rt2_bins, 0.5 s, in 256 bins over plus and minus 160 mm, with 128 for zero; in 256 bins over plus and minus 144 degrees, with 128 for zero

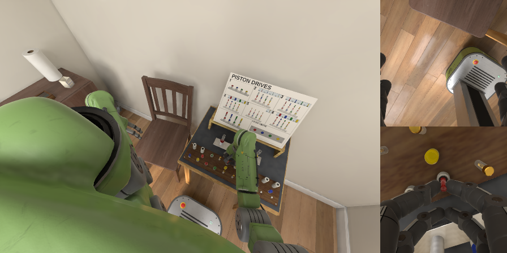R 457 -42 39, 0 0 -100, 39 92 0, 3, tips 18 -9 147, 18 10 147, -18 8 147, -18 -6 147. L 259 504 185, 0 0 -100, 51 -86 0, 126, tips 18 74 147, 18 -74 147, -18 -74 147, -18 74 147. Base. Camera 94 35 822, 49 26 -84, 47 -88 0

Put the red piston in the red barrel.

0 128 128 140 128 128 128 255 128 128 128 128 128 128 128 128 128 128 128 128 128 128 128 128 128 128 0 128 128 128 128 128 128 128 128 128 128 128 128 128 128 128
